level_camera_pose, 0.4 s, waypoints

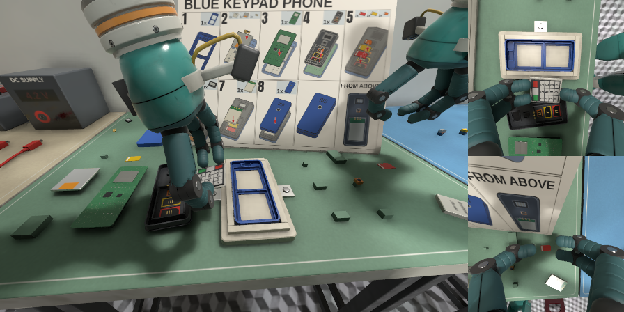R 278 111 276, 1 98 20, 100 -2 6, 27, tips 0 -23 130, 12 21 131, -12 21 131. L -29 145 161, 26 97 2, 3 1 -100, 39, tips 0 28 129, 12 -28 130, -12 -28 130. Base. Head -21 34. Camera 189, 0 56 83, 100 0 0
R570528319501598520600498506027t500500500i500500500m500500500 L493536290526597502503501400039t500500500i500500500m500500500 B500500500 E500500

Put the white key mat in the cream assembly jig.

R568527319499598519600501502037t500492500i500508500m500508500 L492536290526596502504501400024t500497499i500502499m500502499
